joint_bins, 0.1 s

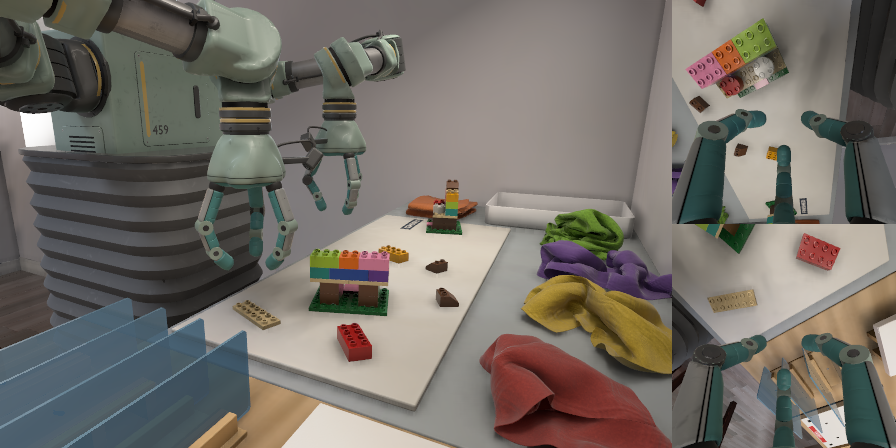R joints 105 44 -109 120 -112 92 -72, 425 -196 150, -1 0 -100, 48 -88 0, 47, tips 0 -31 147, 27 16 147, -27 16 147. L joints 102 28 -102 119 -112 95 -96, 406 84 164, 0 0 -100, -92 -38 0, 47, tips 0 31 147, 27 -16 146, -28 -16 147. Torso joints 358. Base. Camera 758 -608 317, -45 86 -24, 89 46 0

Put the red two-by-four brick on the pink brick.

122 118 128 115 128 124 120 83 128 128 128 128 128 128 128 128 128 132 141 127 135 129 130 126 85 128 128 128 128 128 128 128 128 128 128 128 128 128
